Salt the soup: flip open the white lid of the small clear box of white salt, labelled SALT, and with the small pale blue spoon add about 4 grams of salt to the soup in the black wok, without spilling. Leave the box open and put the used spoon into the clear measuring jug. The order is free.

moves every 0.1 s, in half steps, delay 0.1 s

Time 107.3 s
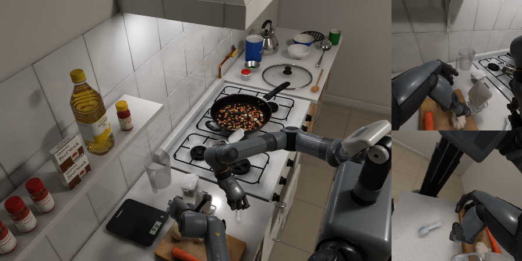C540 R524775450500600499564500423013t517526608i526567609m506544575r487540567e582736506 L479749432533579553585500447085t517504624i528402625m506403625r483403621e514716308

R509560495500450500500e471476489
R509550495500458502500e477488487
R507538495500470502500e483494488
R504520498502484500500e491494493
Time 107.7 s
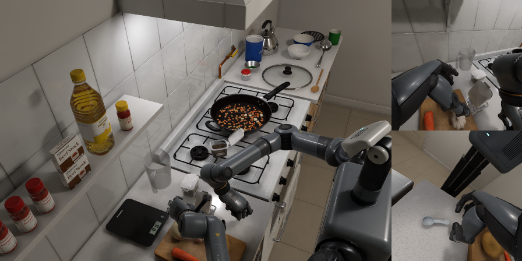C540 R526787449500600499586499449013t517526608i526567609m506544575r487540567e577733504 L479749432533579553585500447085t517504624i528402625m506403625r483403621e514716308

hold
hold
hold
R502510500500496500500
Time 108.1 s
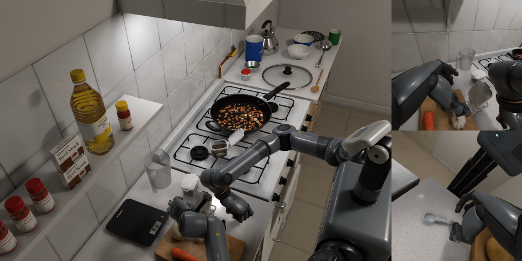C540 R526789449500600500588500453013t517526608i526567609m506544575r487540567e576733503 L479749432533579553585500447085t517504624i528402625m506403625r483403621e514716308

R502522500500492500500
R502530502500490500500
R504532502500490500500
R504526502
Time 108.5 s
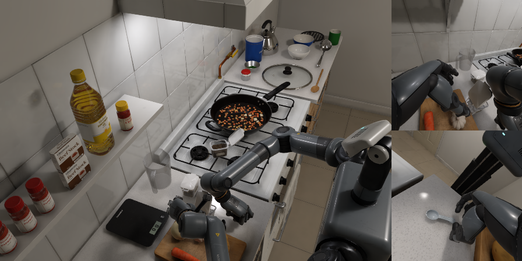C540 R526795450501600500591500459013t517526608i526567609m506544575r487540567e576735502 L479749432533579553585500447085t517504624i528402625m506403625r483403621e514716308

R502518500
R500514500
R500510500
hold
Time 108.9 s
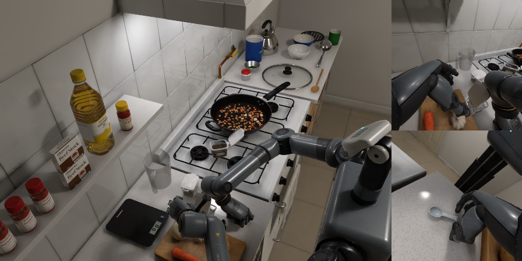C540 R527798450501600500591500460013t517526607i526567609m506544575r487540567e576736501 L479749432533579553585500447085t517504624i528402625m506403625r483403621e514716308

R500504500
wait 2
R502492500
R504480502
R505460507500508502500
R509442511500518502500
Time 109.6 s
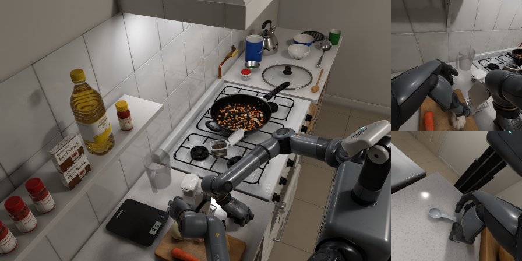C540 R527795450500600500591500459013t517526607i526567609m506544575r487540567e577735503 L479749432533578553585500447085t517504624i528402625m506403625r483403621e514716308

R512428517500532500500e528466535
R510422521498542498500e536460540
R500422520498552498500
R488424519498560500500
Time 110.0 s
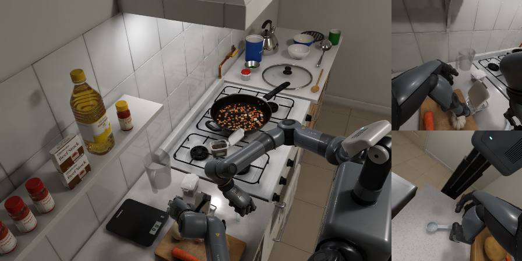C540 R529781453500600500580500440013t517526607i526567609m506544575r487540567e582729509 L479749432533578553585500447085t517504624i528402625m506403625r483403621e514716308

R482426516500564498500
R484434516498566496500
R484450516497568494500
R486466517495570491500e546476523
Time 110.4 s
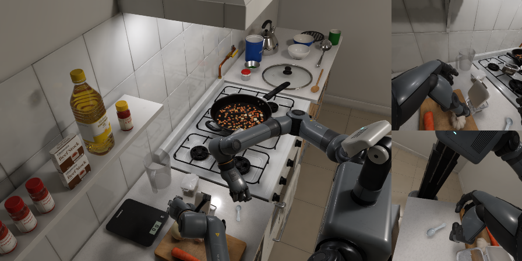C540 R526765457501600500544499410013t517526607i526567609m506544575r487540567e591723515 L479749432533578553585500447085t517504624i528402625m506403625r483403621e514716308

R488478517493572487500
R490488517494572485500
R492492517492572485500
R492490517492572485500
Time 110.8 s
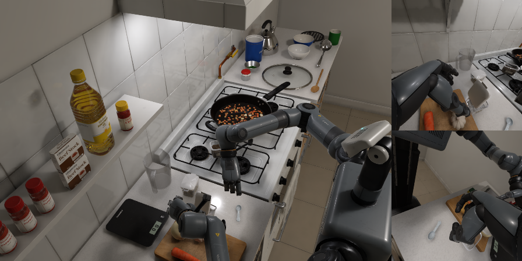C540 R523760461509599492483494402013t517526607i526567609m506544575r487540567e604718521 L479749432533578553585500447085t517504624i528402625m506403625r483403621e514716308

R492492517492572485500
R492492515492572485500e555470512
R490494515490572485500e549468509
R486496517487570487500e544474505
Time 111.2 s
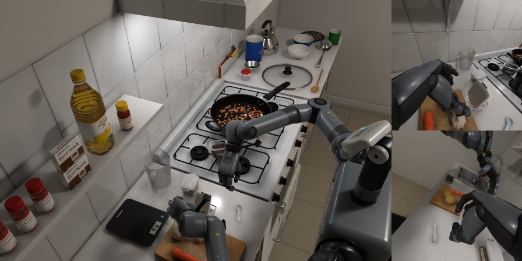C540 R522758463513597481439493421013t517526607i526567609m506544575r487540567e612714522 L479749432533579553585500447085t517504624i528402625m506403625r483403621e514716308

R482502516483568488500e538478502
R478504518481566490500e536488502
R472508517479564494500e528498501
R468514517476562495500e518500500
